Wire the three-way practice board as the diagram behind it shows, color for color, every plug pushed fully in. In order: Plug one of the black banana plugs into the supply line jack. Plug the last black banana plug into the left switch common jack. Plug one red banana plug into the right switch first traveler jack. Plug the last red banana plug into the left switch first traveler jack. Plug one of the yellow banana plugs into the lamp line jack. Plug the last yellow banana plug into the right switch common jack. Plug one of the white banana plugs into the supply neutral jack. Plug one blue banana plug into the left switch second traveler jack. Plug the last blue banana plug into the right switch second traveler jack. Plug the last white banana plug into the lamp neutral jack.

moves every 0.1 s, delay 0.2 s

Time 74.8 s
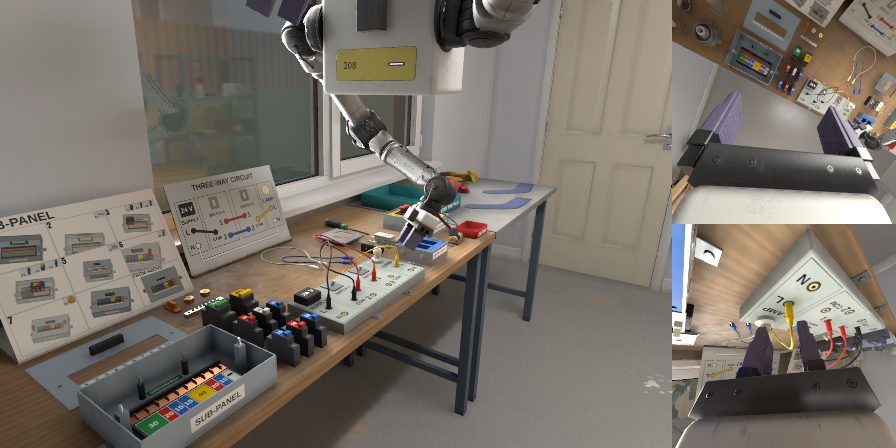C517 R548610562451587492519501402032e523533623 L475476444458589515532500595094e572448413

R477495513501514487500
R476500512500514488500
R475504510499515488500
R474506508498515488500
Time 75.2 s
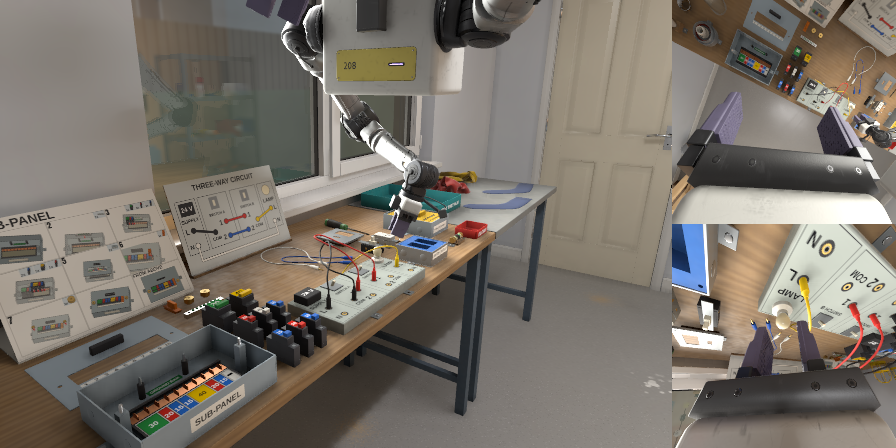C517 R539605567469595502498501400032e516529633 L475476444458589515532500595094e572448413

R474505505497514488500
R474504504497514488500e476499512
R474504502497515489500e475500510
R473503499496515489500
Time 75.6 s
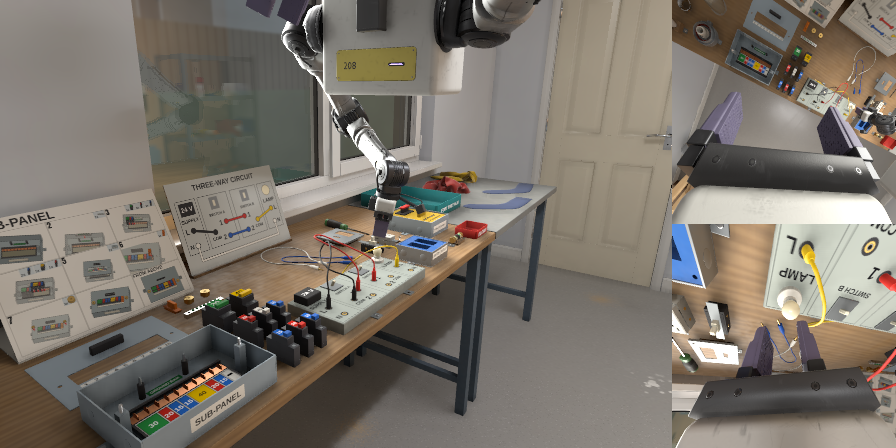C517 R528607570488599503476500403032e507527639 L475476444458589515532500595094e572448413

R474503497495515489500
R475502496494515490500
R475502495494515490500
R475502494494515490500
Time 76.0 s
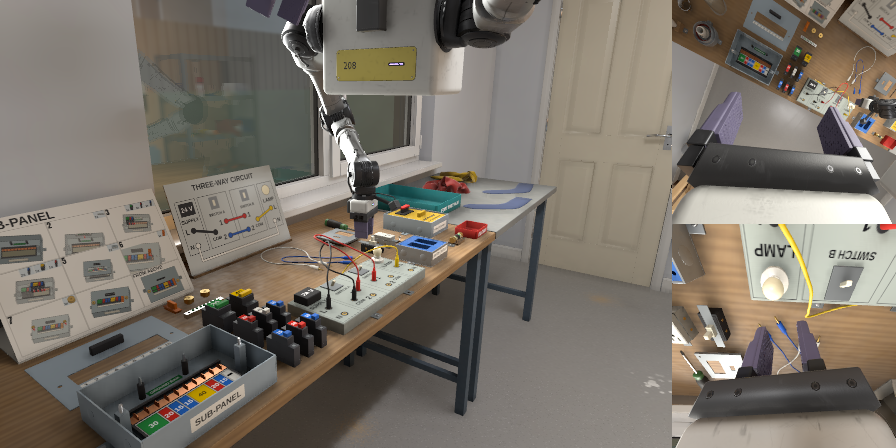C517 R516609569505600498455500411032e497527642 L475476444458589515532500595094e572448413

R475502492493515491500
R476501491493515491500
R476501491492515492500e478498504
R475502489491516493500
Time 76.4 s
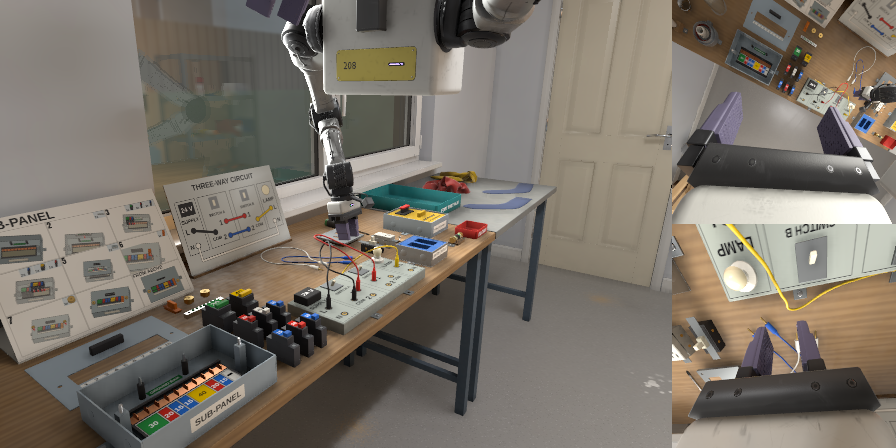C517 R506609566517597486435500424032e488526645 L475476444458589515532500595094e572448413

R476503488492516493500
R477503487491516493500
R477503486491516494500
R478504486491515495500
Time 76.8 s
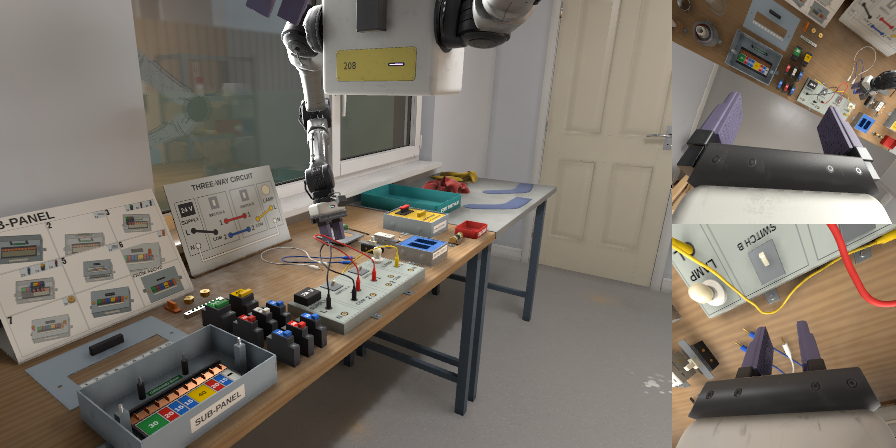C517 R495610561523592469419500441032e481525645 L475476444458589515532500595094e572448413

R479504485490515496500
R479505485490516496500
R480505484490516497500e499506495
R481506482490516498500e502508493
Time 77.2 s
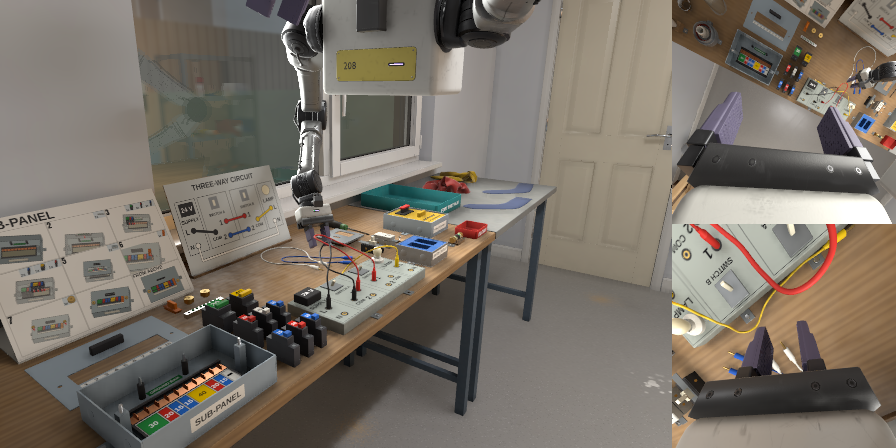C517 R485612555520585451407500462032e479527644 L475476444458589515532500595094e572448413

R483506481490516498500
R486507480490517498500
R489507479490517499500
R496507479490516500500
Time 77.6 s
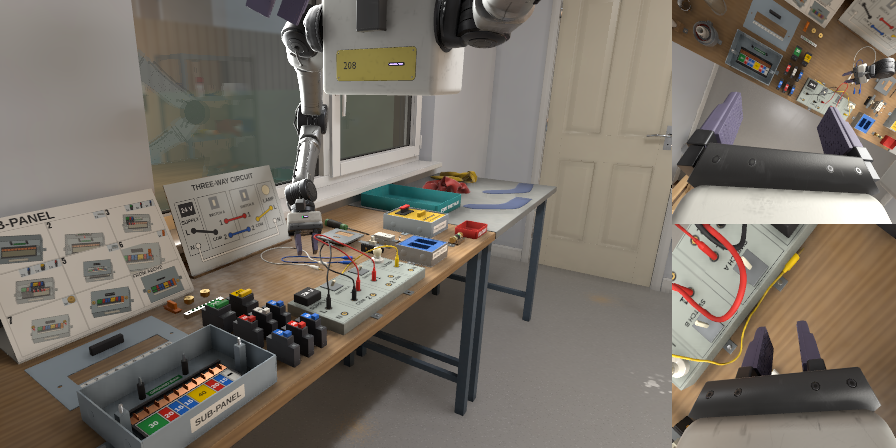C517 R477614546509575435401500486032e482531641 L475476444458589515532500595094e572448413

R502507480490516501500
R508505483490516501500
R512503487491515501500
R510502492494511501500
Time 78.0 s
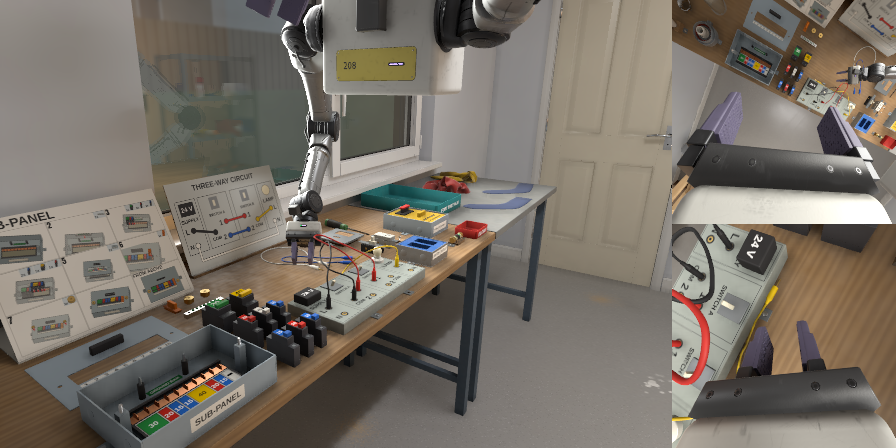C517 R476617537492564424401500511032e494536634 L475476444458589515532500595094e572448413

R508501495496507501500
hold
hold
hold
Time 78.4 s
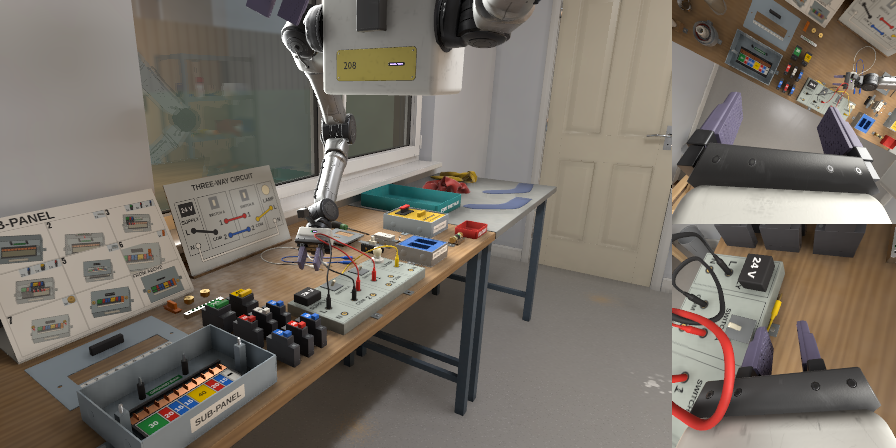C517 R480618534479557420403501525032e503537630 L475476444458589515532500595094e572448413

hold
R500502499501498500500
R500503499502495500500
R500503498502490499500
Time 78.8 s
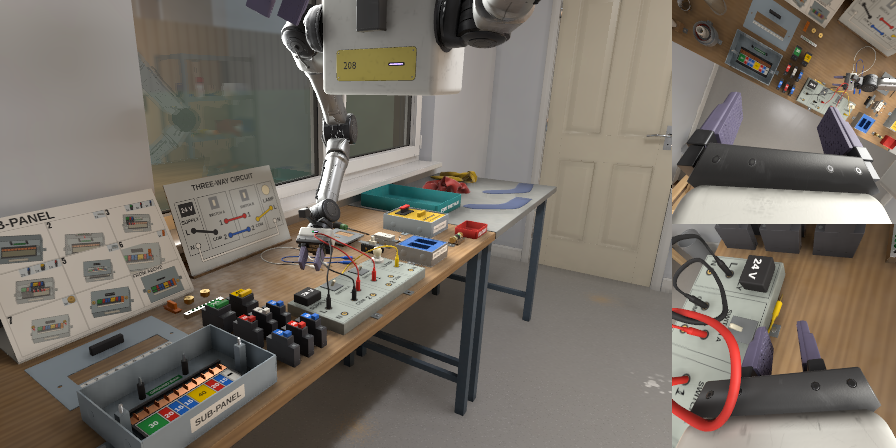C517 R480618534480557420403500525032e502537630 L475476444458589515532500595094e572448413

R500504497503486499522
R499504495505484500500
R500503494505483500500
R499502494505483500500
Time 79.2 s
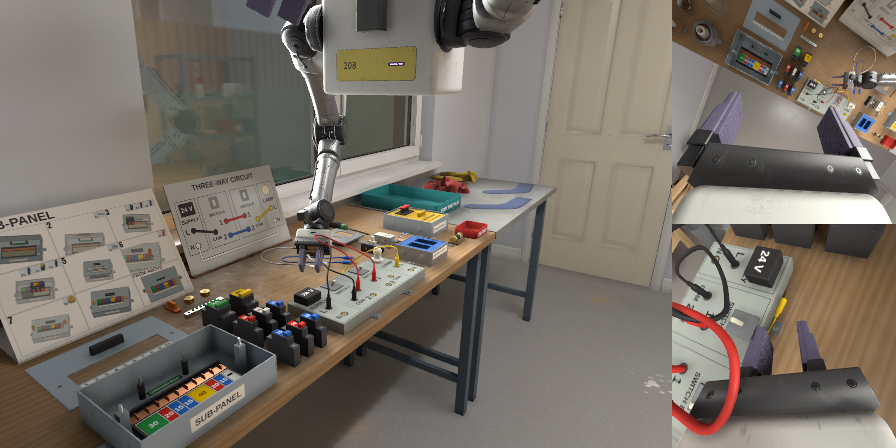C517 R480620533493561421400500509032e490539631 L475476444458589515532500595094e572448413

R497502494506483500500
R499502493506483500500e458505492
R498502494506483501500e458504490
R496502494506483502500
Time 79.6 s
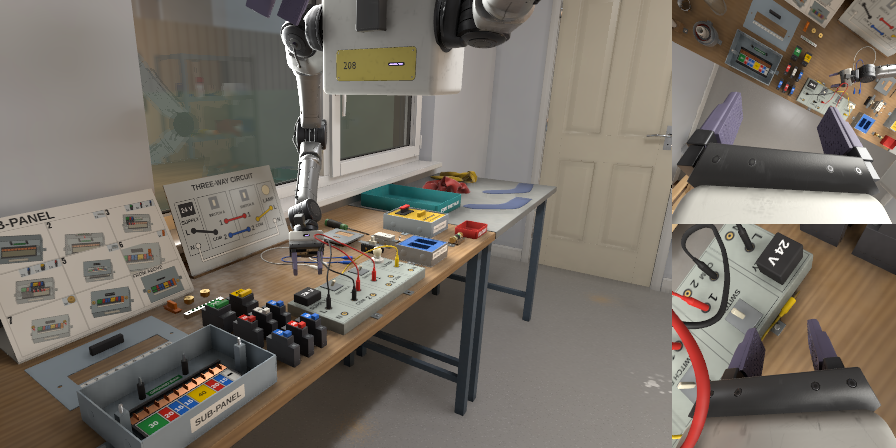C517 R480621530513567427401500483054e472542629 L475476444458589515532500595094e572448413

R497502493506483502500
R497502492506484502500
R496502493507484503500
R496502492507483504500
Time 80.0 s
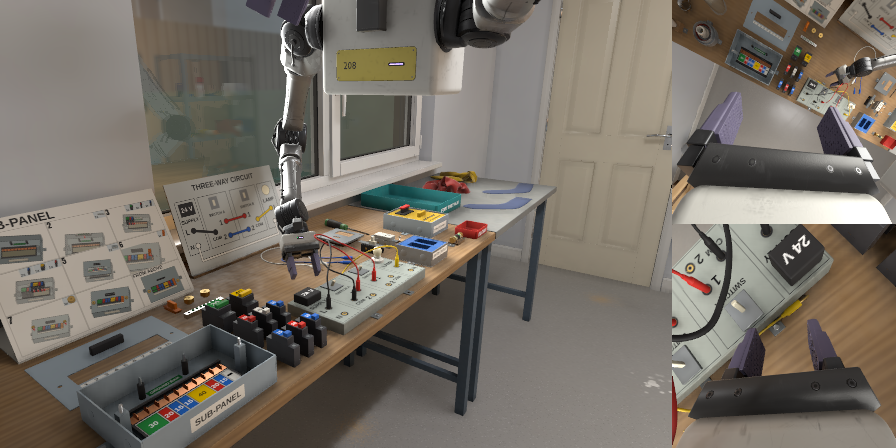C517 R479622527528574439409500459054e457543623 L475476444458589515532500595094e572448413

R495502491507484504500
R495503491507485505500
R494504491507485506500e481505476
R493505490507486507500
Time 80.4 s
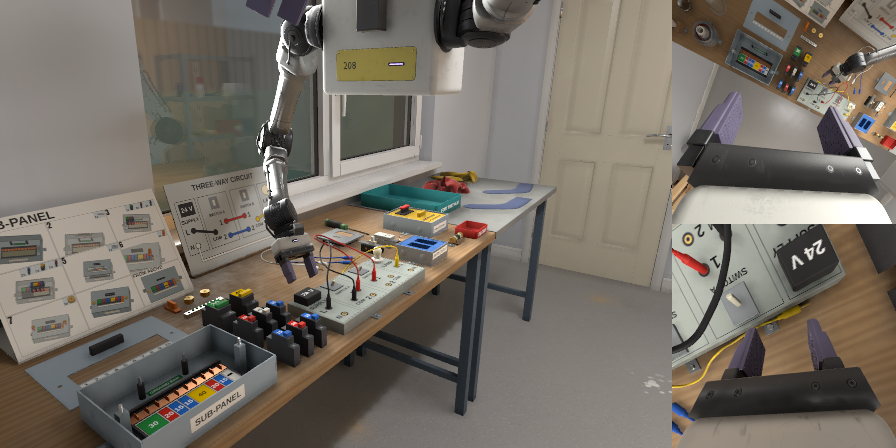C517 R477623524536582455421500438054e448546614 L475476444458589515532500595094e572448413

R493504489507488507500
R496504491505491505500
R497503494503495503500
R498501498502498502500
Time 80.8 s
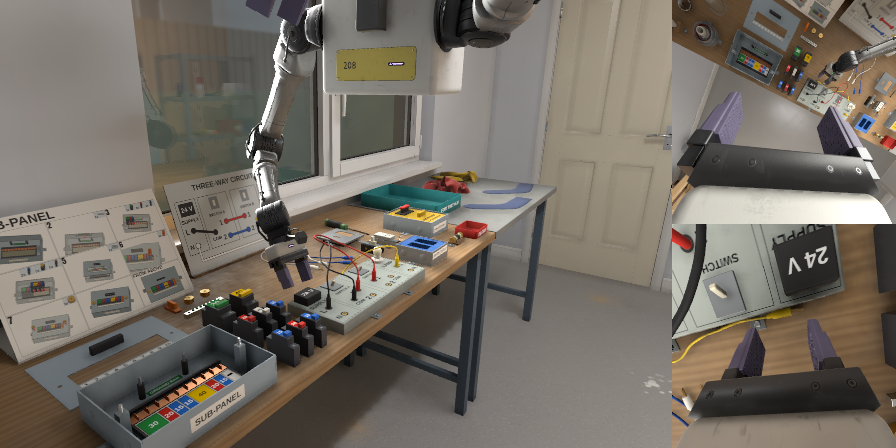C517 R474625519535589471435500424054e443548604 L475476444458589515532500595094e572448413

hold
R500500500
hold
hold
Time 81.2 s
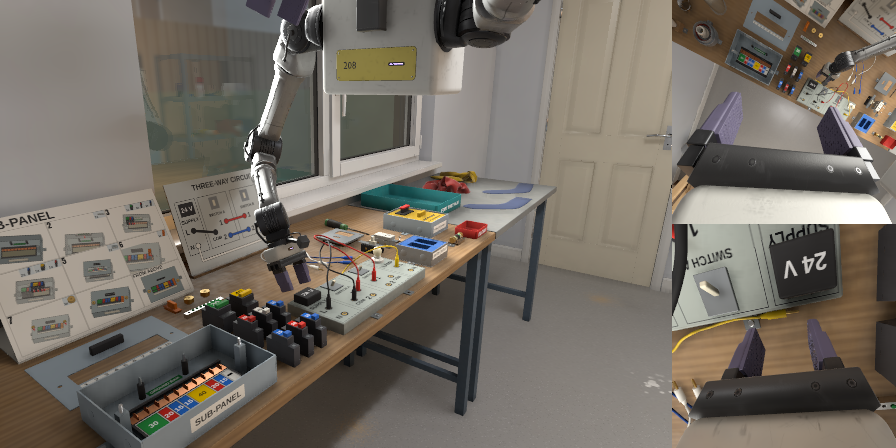C517 R473625518533591474438500422054e443549603 L475476444458589515532500595094e572448413

R501503499502500503500
R502507498505500507500
R505511497508500510500
R504513498510500512500
R504512497508500510500
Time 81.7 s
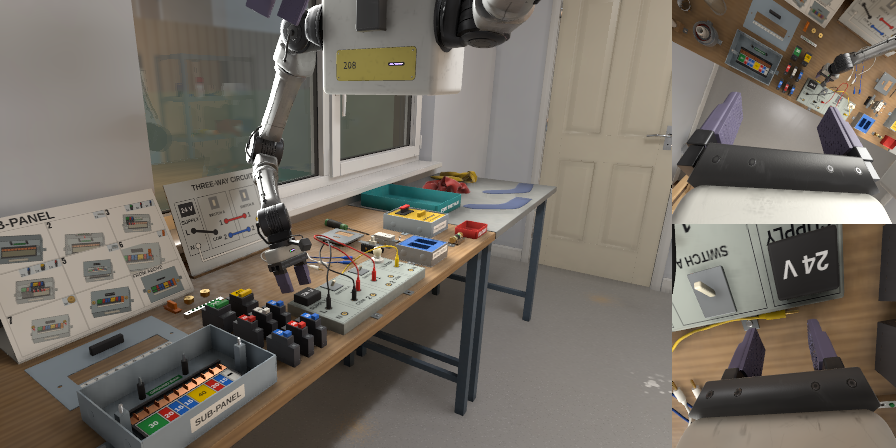C517 R474627518527594478438500422054e447551600 L475476444458589515532500595094e572448413

R503510497505500507500
R501508499503500504500
R500505500
hold
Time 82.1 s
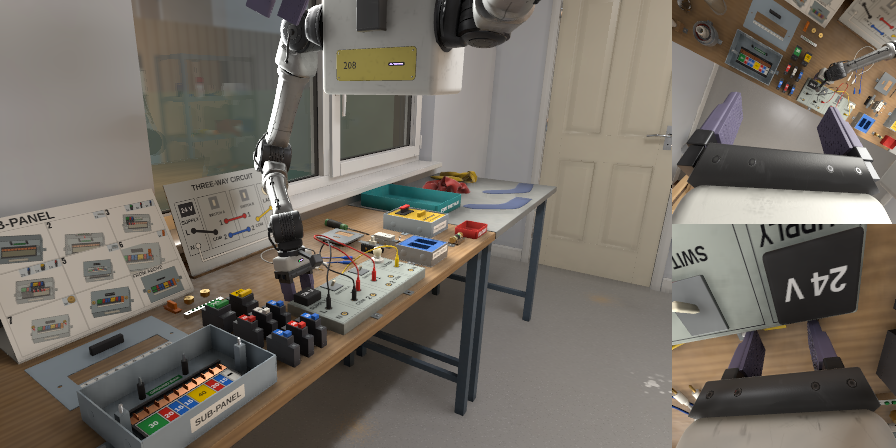C517 R476632517514598488438500422054e452555595 L475476444458589515532500595094e572448413

R500501500
R500501500500500500497
hold
hold
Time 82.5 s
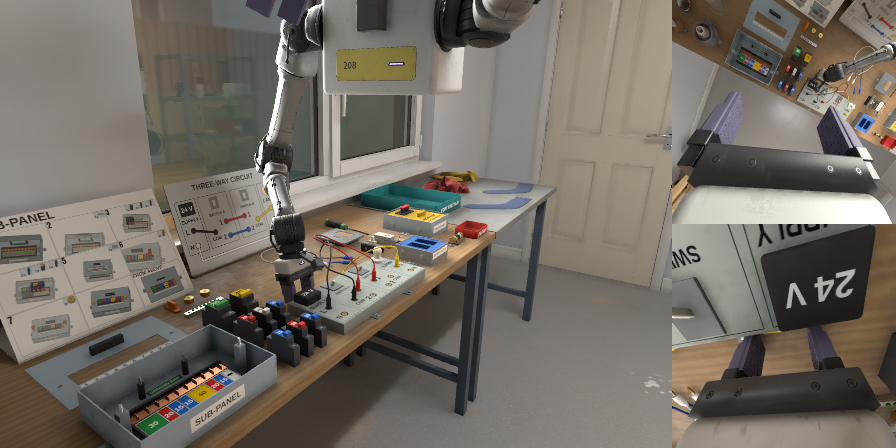C517 R476633517514598489438500422054e452555595 L475476444458589515532500595094e572448413

hold
R500501500499500500497
hold
R499501500500500500497
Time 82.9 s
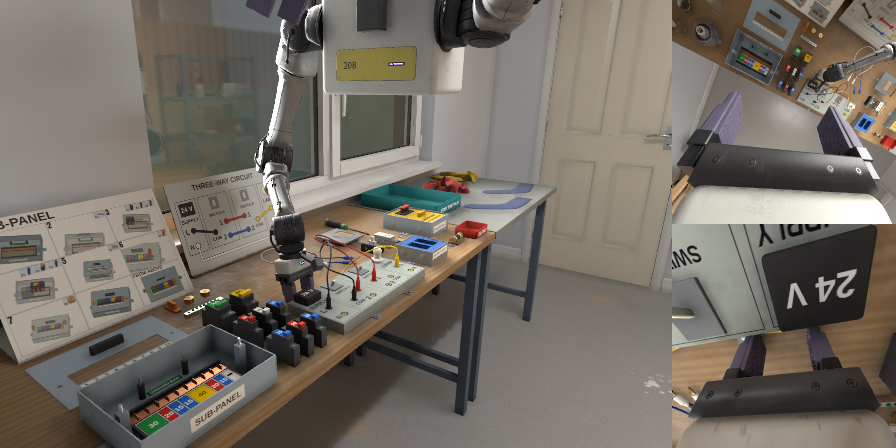C517 R476633517514598489438500422049e452555595 L475476444458589515532500595094e572448413

hold
R499501499500500501497
hold
R500501499500500500497
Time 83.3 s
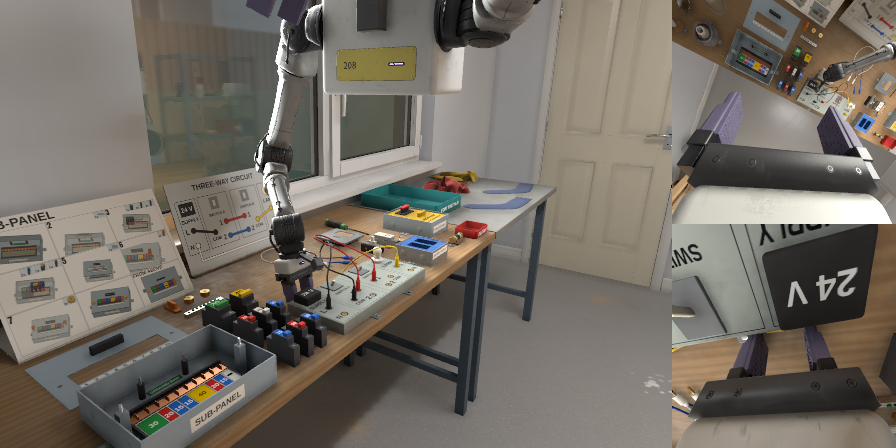C517 R476633517515598489438500422043e452555595 L475476444458589515532500595094e572448413

hold
R500501499500501500497
hold
R499501499499500501497
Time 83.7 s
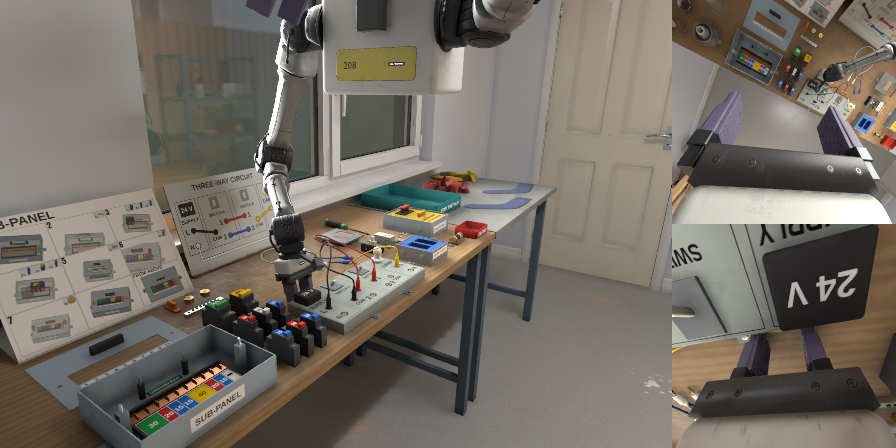C517 R476633517515598489438501421038e452555595 L475476444458589515532500595094e572448413

hold
R500501499500500500497
hold
R500501499500500501497
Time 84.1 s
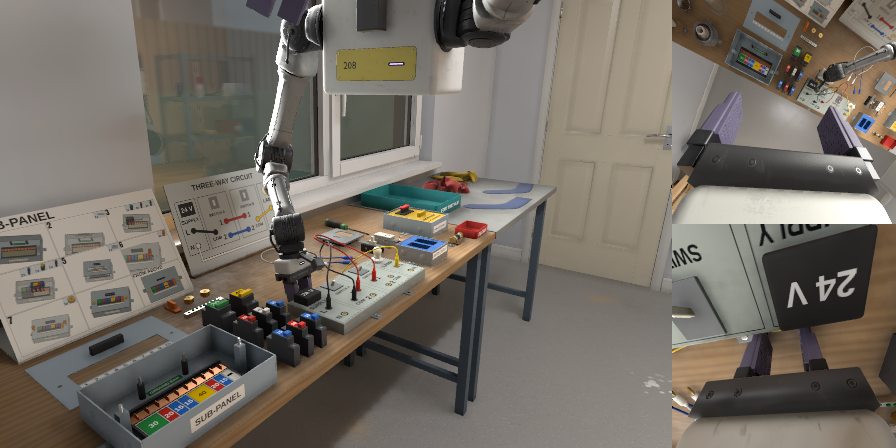C517 R476633517514598489438500421032e452555595 L475476444458589515532500595094e572448413

hold
R500501499499501500497
hold
R500501500500500500497
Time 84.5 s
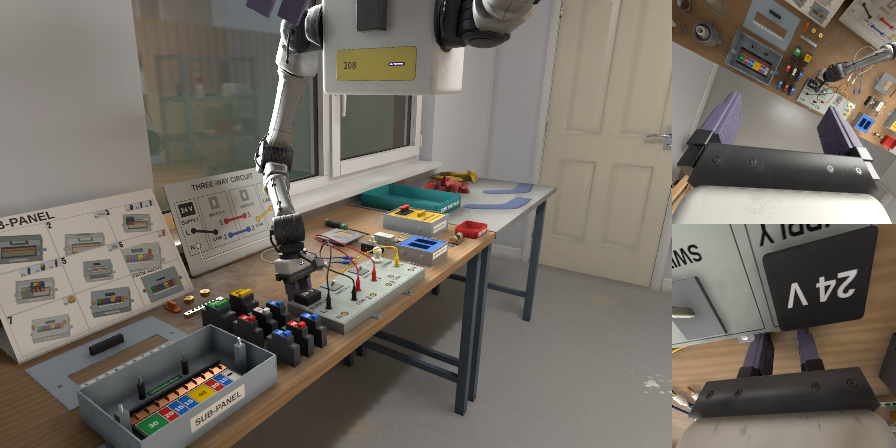C517 R476633517514598489438500421029e452555595 L475476444458589515532500595094e572448413

hold
hold
hold
R499499502
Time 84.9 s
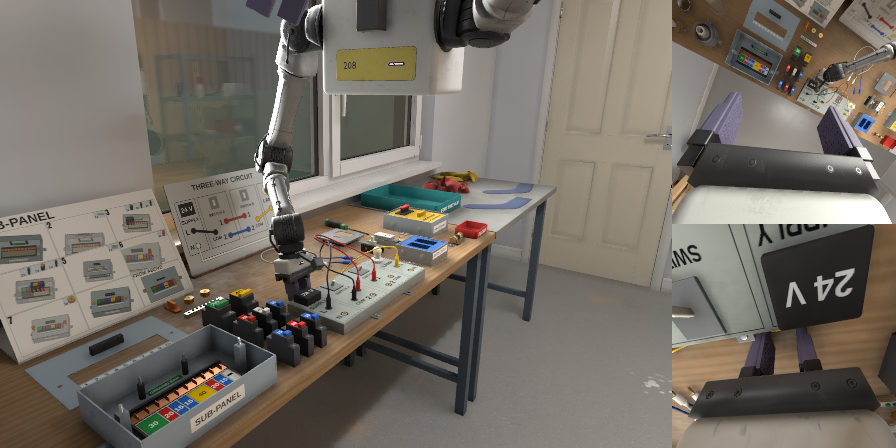C517 R476633517514598489438500422027e452555595 L475476444458589515532500595094e572448413

R496497504500498500500
R490497509500493500500e484493505
R485498514500488500500e477490506
R482499517500486500500e476489507
R484501515500486500500e480490505
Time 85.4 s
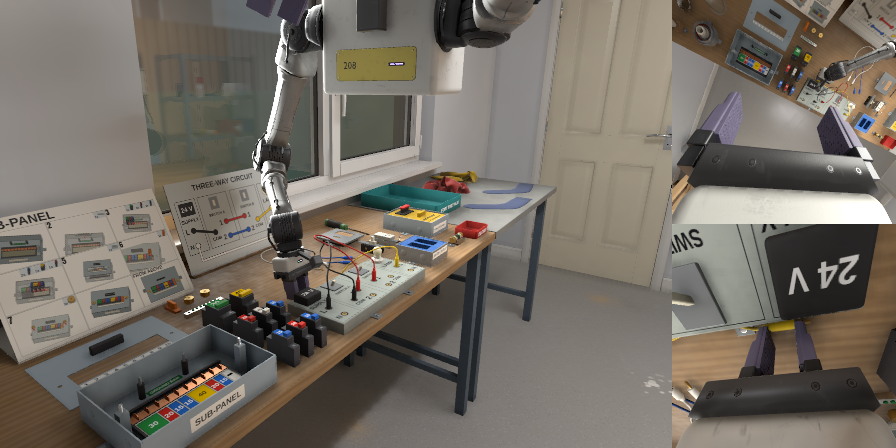C517 R473632520515598490444500417027e446552597 L475476444458589515532500595094e572448413

R490503510500489500500e487493502
R495504504500494500508
hold
hold
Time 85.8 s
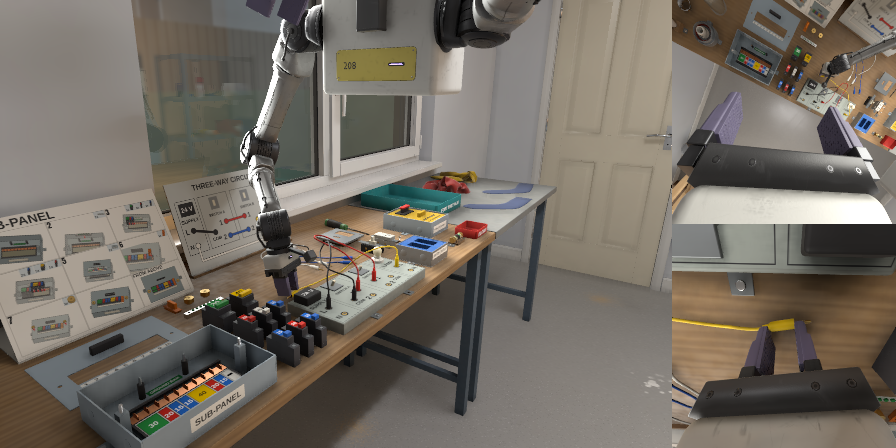C517 R467633525516598493459500409027e440549598 L475476444458589515532500595094e572448413

hold
hold
hold
R500500500
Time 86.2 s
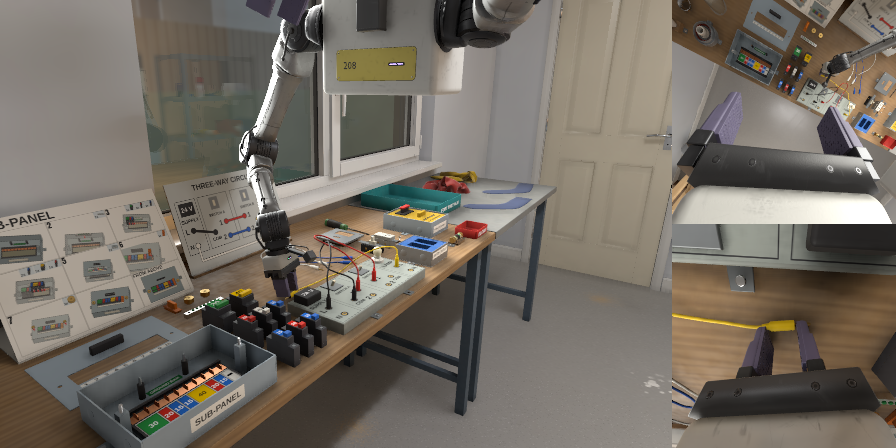C517 R467633525517598493460500408035e440549598 L475476444458589515532500595094e572448413

R500497500
R500493501499501499500
R501490501498503497500
R502488502497505494500
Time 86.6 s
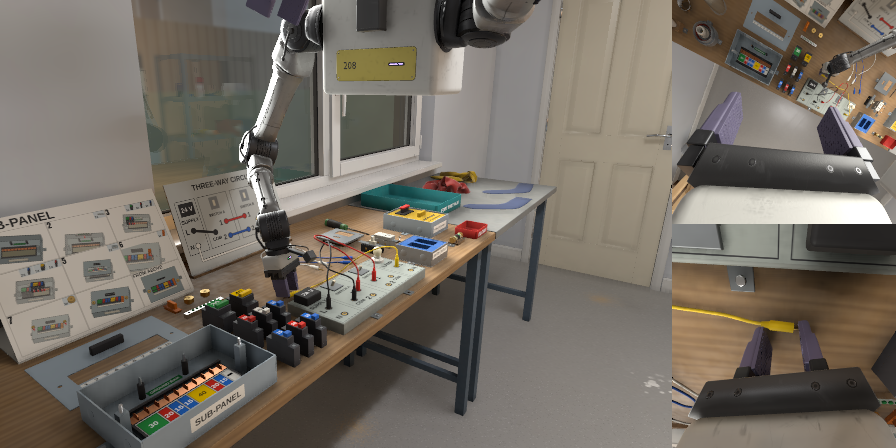C517 R467632525517598493460500408035e440549599 L475476444458589515532500595094e572448413

R503489502495508491500
R504492503494511488500
R505494503493513488500
R504494502492514489500
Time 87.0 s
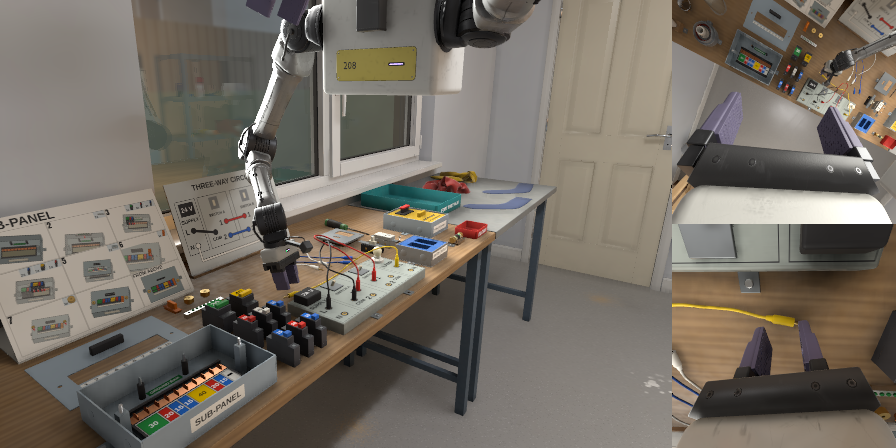C517 R468628526526595485451500413035e438546605 L475476444458589515532500595094e572448413

R503494502492514490500
R502494502492515491500
R502495502492516492500
R502496502492516493500e507494516
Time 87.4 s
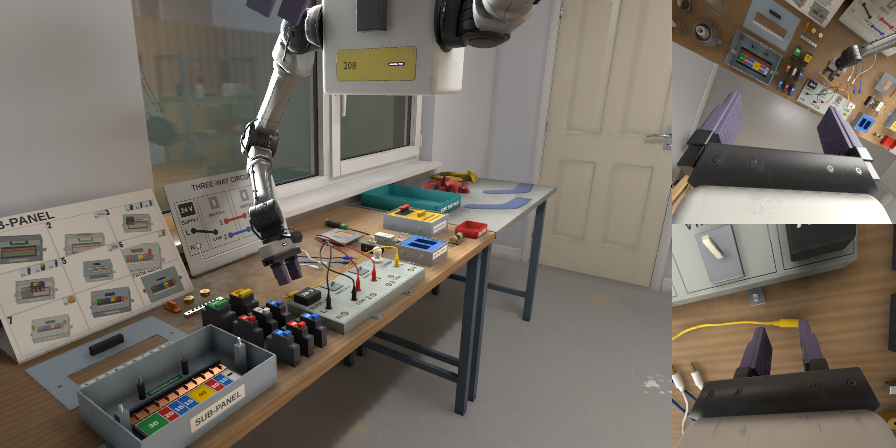C517 R469625527536587468434500425035e440543612 L475476444458589515532500595094e572448413

R502496502492516493500
R501496502492516494500
R501496502492516495500
R501496502492517496500
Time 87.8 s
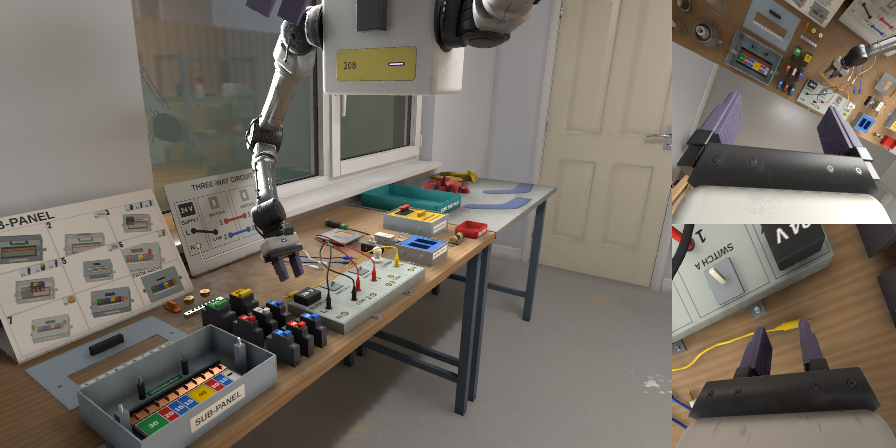C517 R470623528535578449418500443035e444541619 L475476444458589515532500595094e572448413

R500497502492517497500
R500497502492517497500
R499497502492517497500
R500498502492518498500
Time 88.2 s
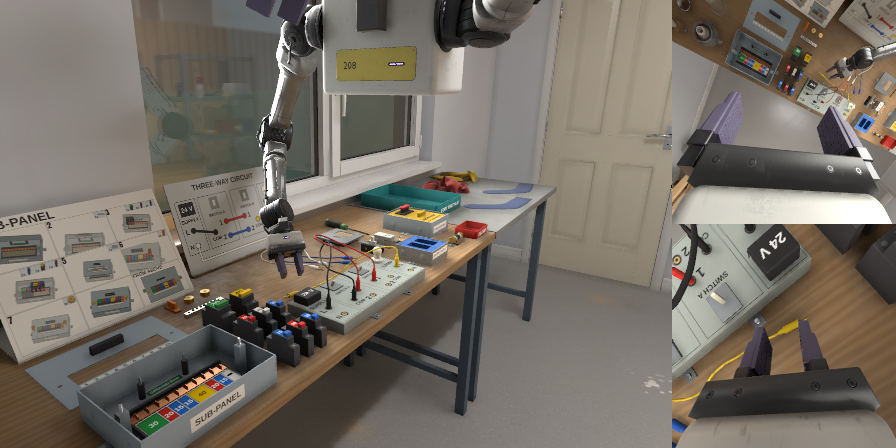C517 R470621529525569432406500466035e454540626 L475476444458589515532500595094e572448413

R500498502492517499500
R501498502493516499500
R499498501495512500500
R500499501497508500500
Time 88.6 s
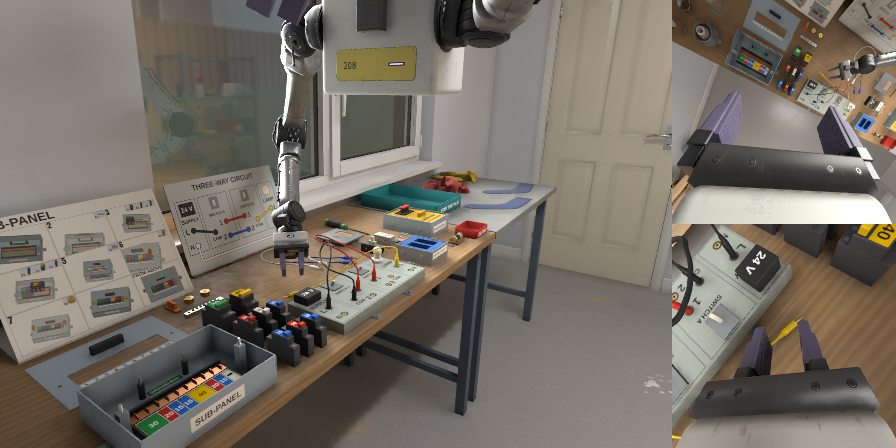C517 R470620530507560420400501491035e466540630 L475476444458589515532500595094e572448413

hold
hold
hold
hold
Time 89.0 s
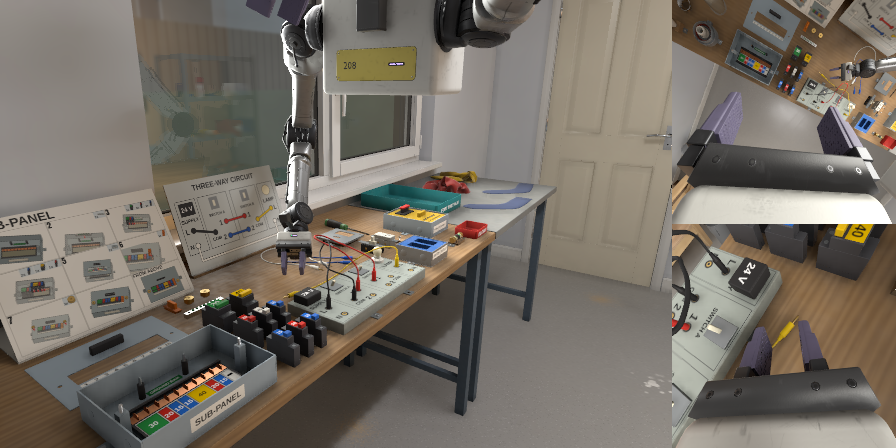C517 R470620530499557418400501501035e471540630 L475476444458589515532500595094e572448413

hold
hold
R500500499
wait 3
R501501498500503500493
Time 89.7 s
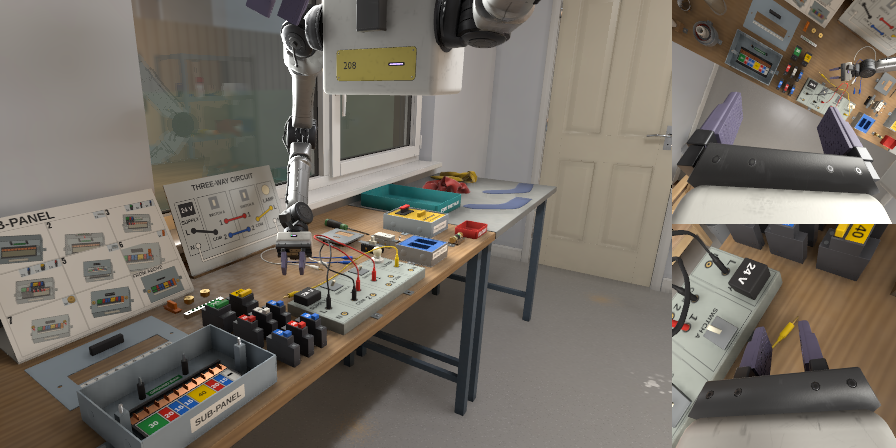C517 R470620530499557418400501501035e471540630 L475476444458589515532500595094e572448413

R502502496500507500500
R505504495500512500500
R503506494500515500500
R504509493500515500500
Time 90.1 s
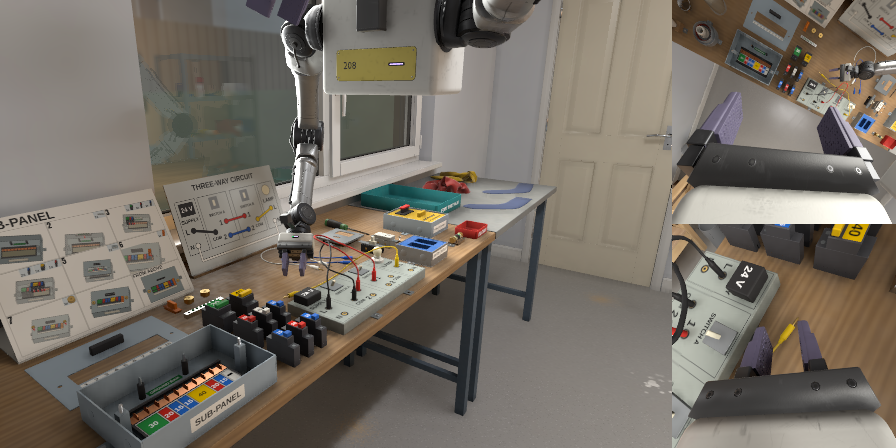C517 R470621528491557418401501511028e482542629 L475476444458589515532500595094e572448413

R501511492501513501500
R500514491501509500500
R499516490500505500500
R497515493
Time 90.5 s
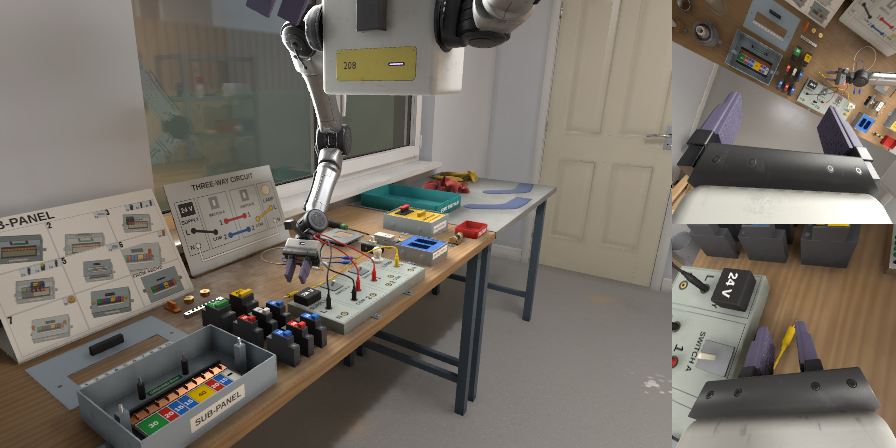C517 R472625525476557422404501530028e499545621 L475476444458589515532500595094e572448413

R499512497
R499508499
R500505500
hold
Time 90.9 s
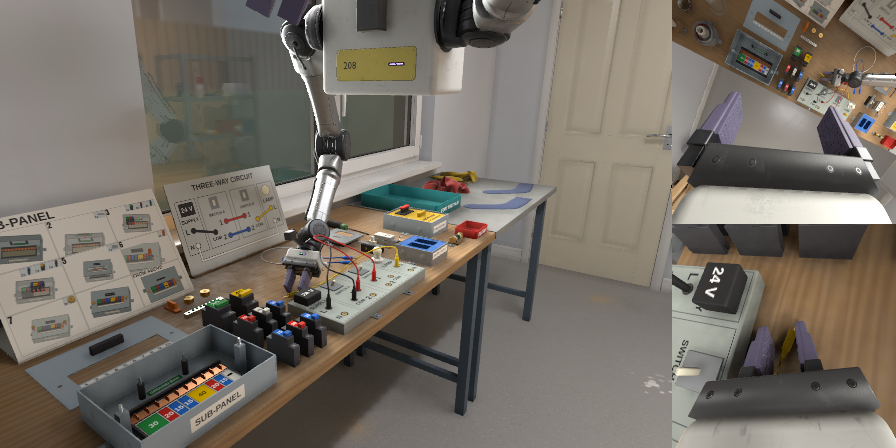C517 R471631523475557422405500531028e496548617 L475476444458589515532500595094e572448413

R500502500500500500472
hold
hold
hold
hold
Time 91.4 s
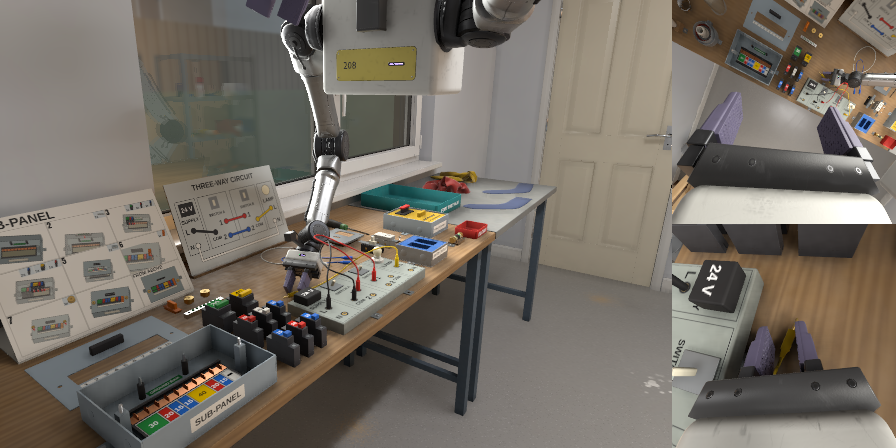C517 R471631523474556422405500531021e496548617 L475476444458589515532500595094e572448413

hold
hold
hold
R498497502502497499500
R496490505504495498500
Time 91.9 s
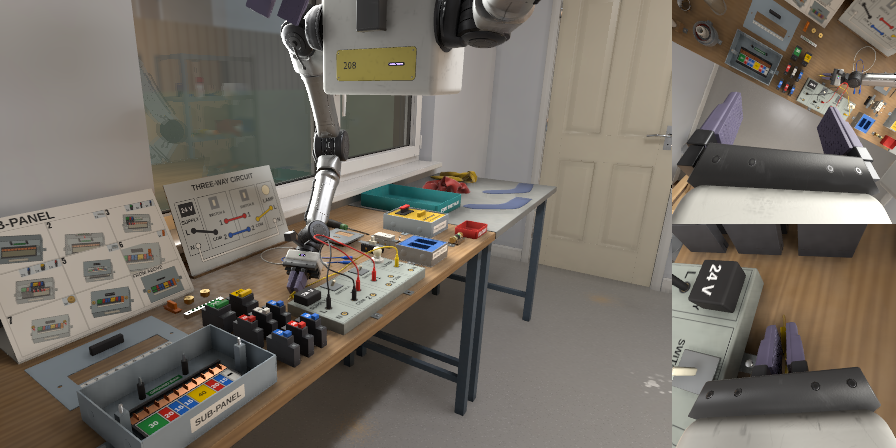C517 R471631523474557422405500531010e496548617 L475476444458589515532500595094e572448413

R493481510506491498500
R493476513507487499500e498487520
R492475516509485499500e491487521
R494477516510485499500
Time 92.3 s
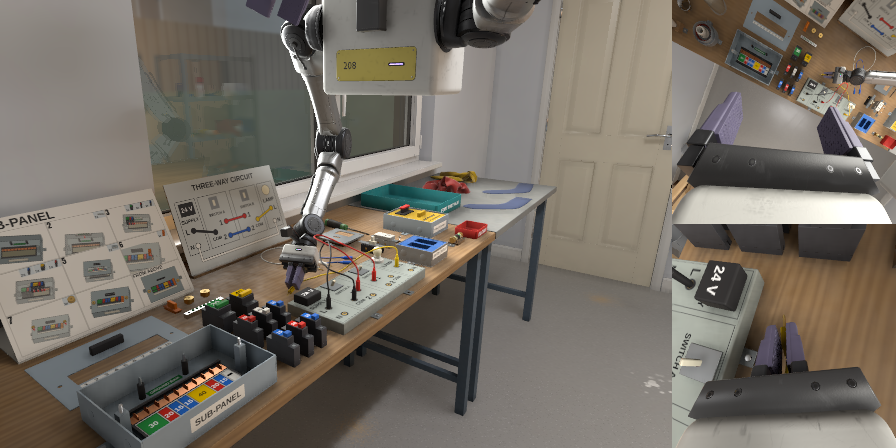C517 R469625526484563424402500521010e497544623 L475476444458589515532500595094e572448413

R497479516510485499500
R499481518510485500500
R500481519510484500500
R503481520510484500500
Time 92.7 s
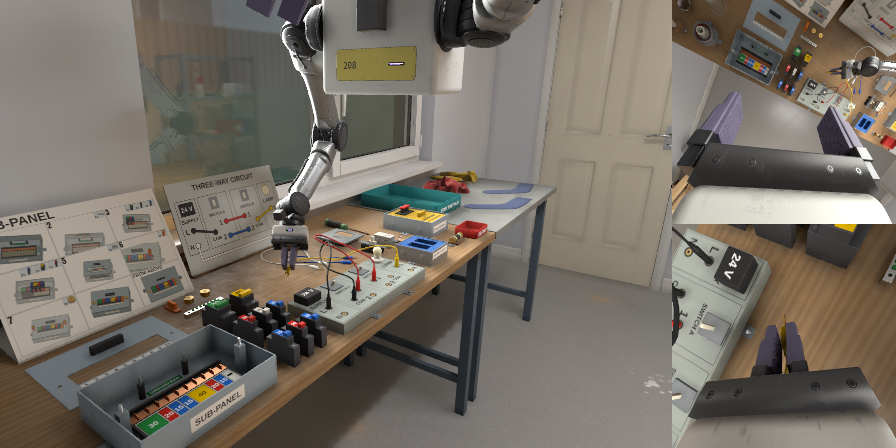C517 R467615533501574432400500498010e492539631 L475476444458589515532500595094e572448413

R505482520510485501500
R510484521510485502500e482486516
R513486521510485503500
R516487521510484503500
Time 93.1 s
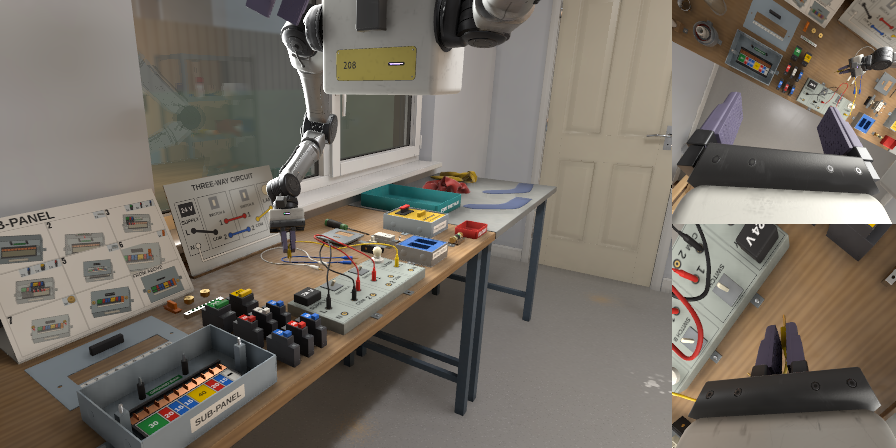C517 R468607542514583446403500475010e483533638 L475476444458589515532500595094e572448413

R520489517509485503500
R522491515509485504500
R526493512509485505500
R527495510509485506500
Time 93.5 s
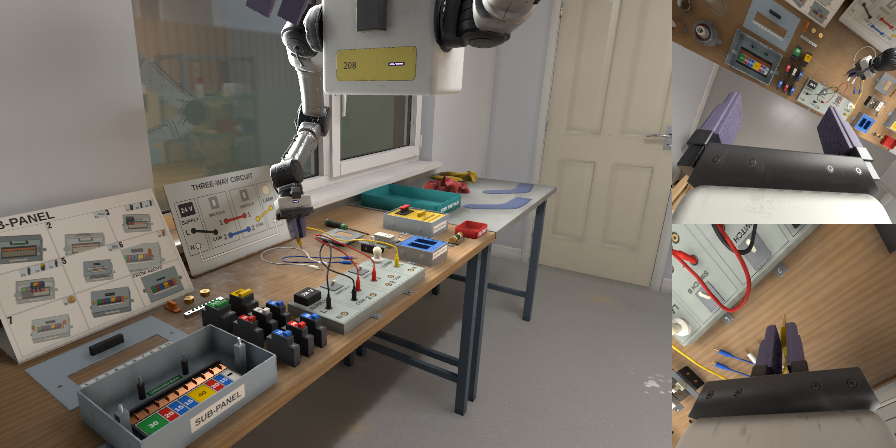C517 R476602551520591463411501453010e481529642 L475476444458589515532500595094e572448413

R528497507509485506500
R528497504509485506500e509508493
R528498501509485507500e511510490
R528499500508485508500e515510488
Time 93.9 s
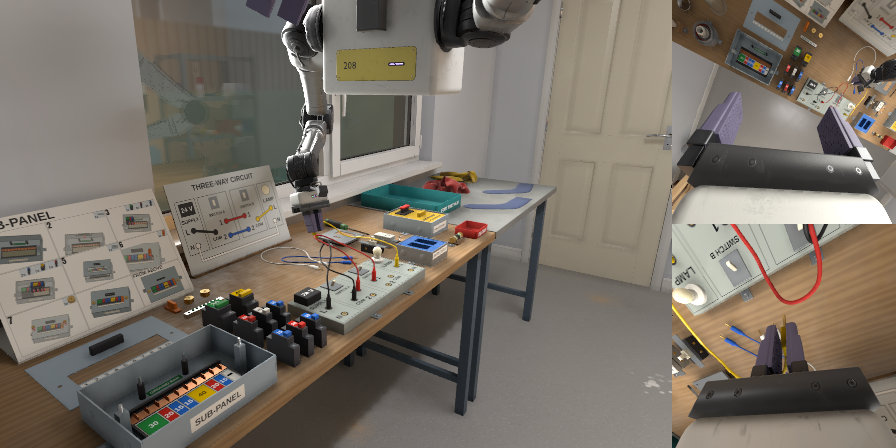C517 R488600555518596480424501434010e486530641 L475476444458589515532500595094e572448413

R529500498507485508500e517510487
R528501498507485508500e518511486
R528501496507485509500e518511485
R528501495506486509500e518511484
